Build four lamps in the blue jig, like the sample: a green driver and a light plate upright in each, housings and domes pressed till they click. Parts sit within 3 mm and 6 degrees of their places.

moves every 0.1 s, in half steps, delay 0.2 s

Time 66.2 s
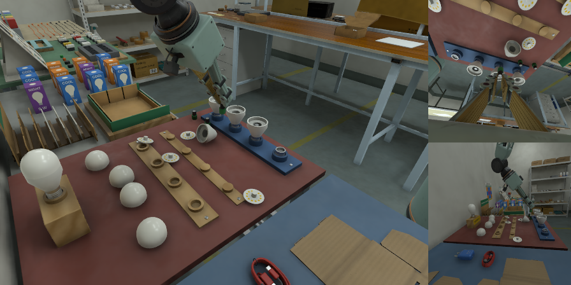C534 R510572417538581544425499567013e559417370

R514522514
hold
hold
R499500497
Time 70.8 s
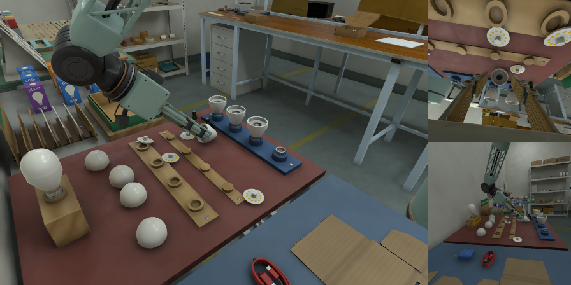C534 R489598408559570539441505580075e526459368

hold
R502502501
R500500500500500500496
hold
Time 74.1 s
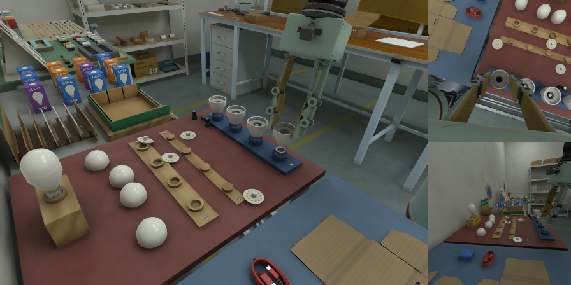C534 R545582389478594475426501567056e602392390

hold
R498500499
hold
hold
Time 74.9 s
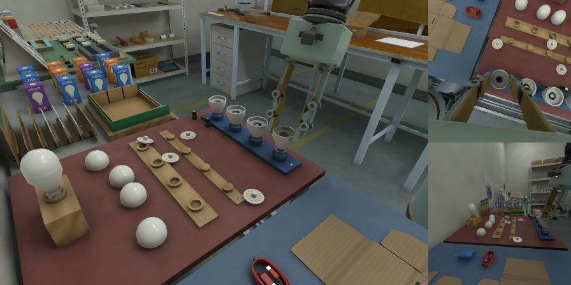C534 R545584389477594475426500567056e600393391

R500508500
hold
hold
hold
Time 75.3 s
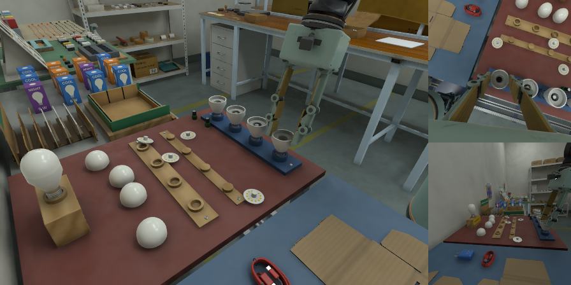C534 R545586389477594474426500567056e598395393

R500502500500500500510
R500500500500500500508
hold
hold
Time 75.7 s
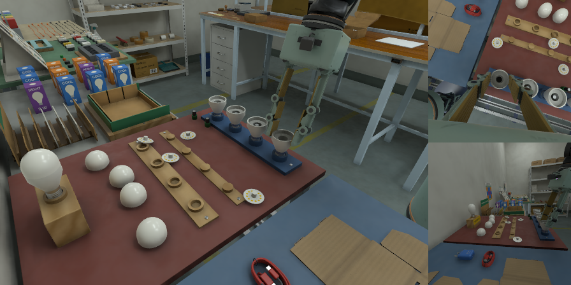C534 R545586389477594474426500567056e598395393

hold
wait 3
R501496498507500494500
R499494497512500490500
R495490496516500487500
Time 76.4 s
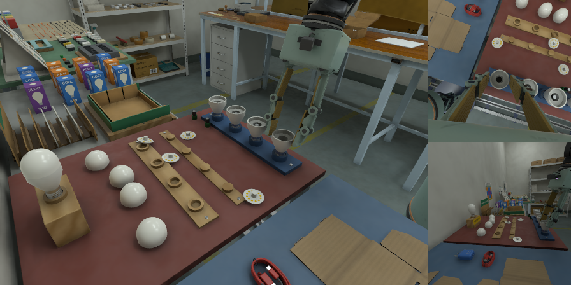C534 R545586389477594475426500567064e598394391

R496490499516500487500
R497490497513500488500
R497492497513500488500
R498492499516500487500
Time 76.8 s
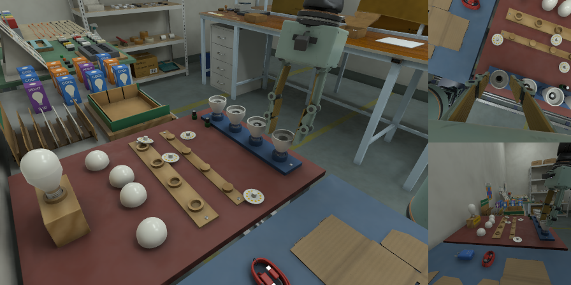C534 R545584388485597483426500567064e598393385

R497490497516500487500
R499490497516500487500
R498492499515500489500
R497496501509500493500
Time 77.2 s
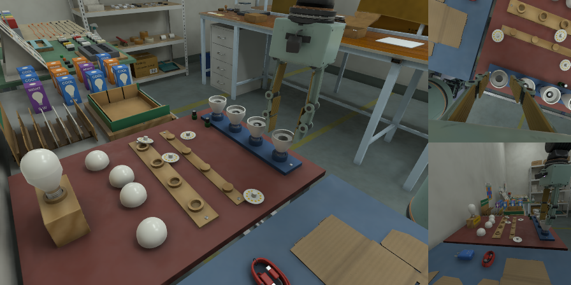C534 R544582388495600494425500567064e597392376

hold
hold
R501500498500500500480
hold
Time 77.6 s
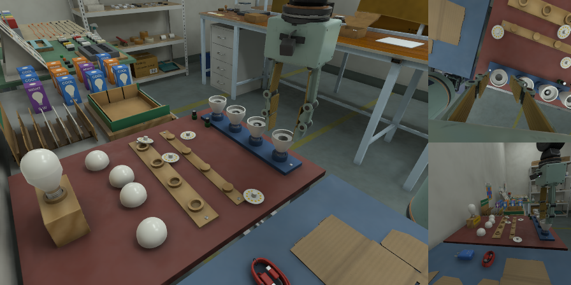C534 R544582388500600500425500567064e596392374

hold
hold
hold
hold
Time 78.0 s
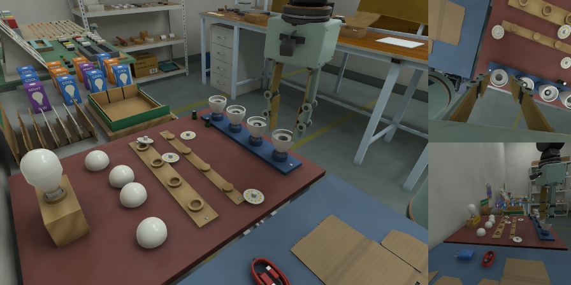C534 R544582388500600500425500567045e596392374

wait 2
R502508501
R502516501
R500520500
R500520500
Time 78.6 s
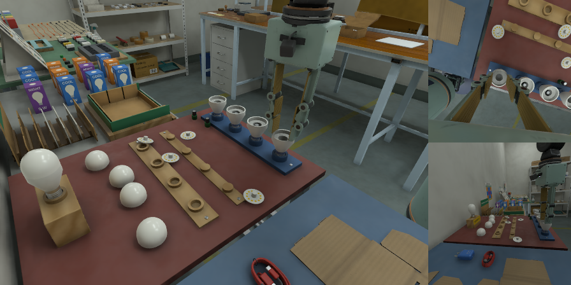C534 R544583388500600500425500567044e595393375

R498526499
R500528500
R500530500500500500497
R500530500500500500508
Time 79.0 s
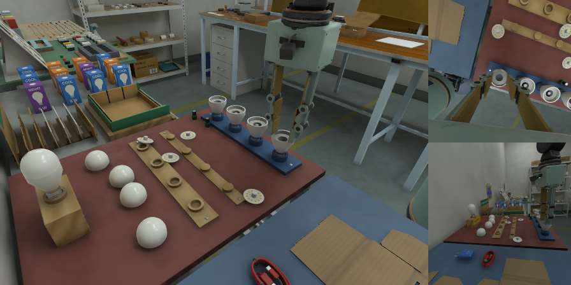C534 R544583388500600500425500567045e595393375

hold
R500530500500500500490
R500530500500500500497
hold
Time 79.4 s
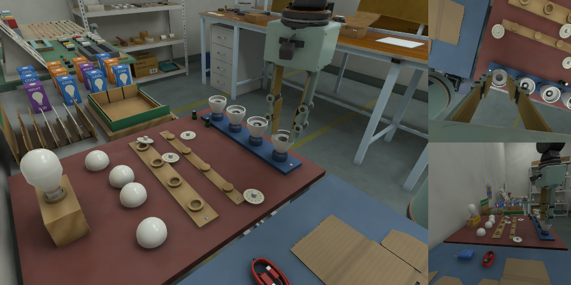C534 R544583388500600500425500567044e594393375

hold
hold
R500512500
R497492501502500501503
R486464510505500498500
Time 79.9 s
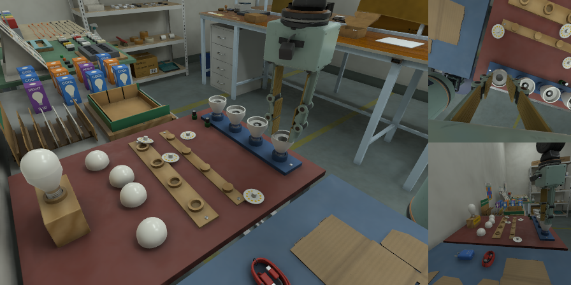C534 R544583388501600500425500567042e595393375

R470442523510500491500
R444454541513500488500
R423486557516500487486
R413508566518500485500
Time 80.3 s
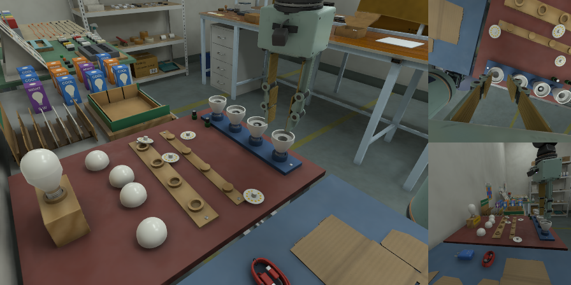C534 R540575391504600504425500567046e598391373

R413512566518500485500
R413514566519500488500
R413514566519500490500
R413514566519498490500
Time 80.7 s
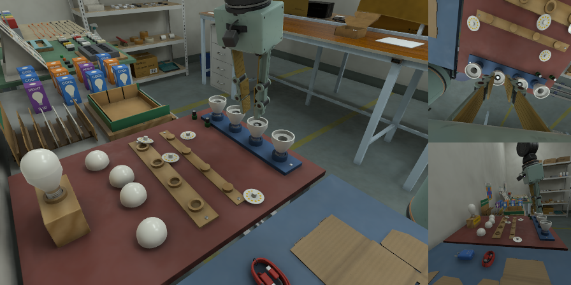C534 R523576404515598514426502567032e584399375

R412516565519498488500
R413516566519498488500
R413514566521498491500
R413514566521498491500
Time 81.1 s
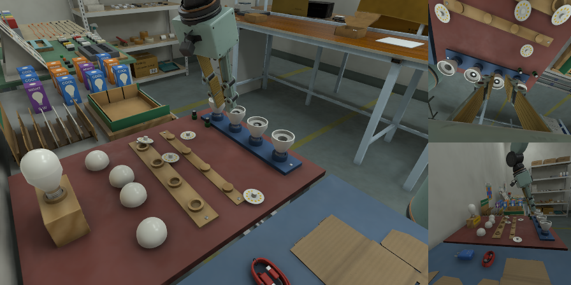C534 R505579417525594524426503567032e566412379

R414516564521498491500
R419526568521498489500
R432536568521498489500
R457550559518498492500
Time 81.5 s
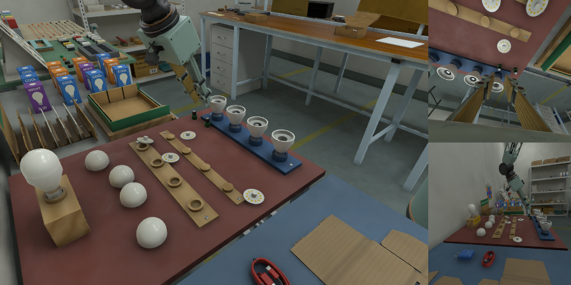C534 R486582433535587535426502567032e546433383

R485554546515498493500
R501542530512496496500
R504528517
R506512507
